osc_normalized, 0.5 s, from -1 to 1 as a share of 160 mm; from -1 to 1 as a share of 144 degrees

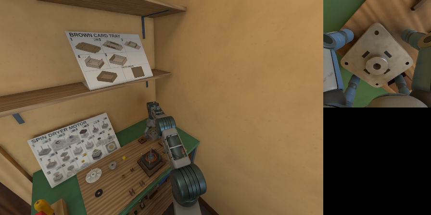R 748 -90 46, 0 0 -100, -40 91 0, 122, tips 0 -70 158, 70 0 158, 0 70 158, -70 0 158. Base. Camera 24 129 731, 80 -33 -50, -38 -93 0

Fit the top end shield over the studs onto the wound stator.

[0.000, 0.000, 0.000, 0.000, 0.000, 0.000, -0.39, 0.000, 0.043, 0.000, -0.035, 0.000, 0.000, 0.000, -0.035, 0.000, 0.021, 0.000, 0.000, 0.000, 0.000, 0.000]
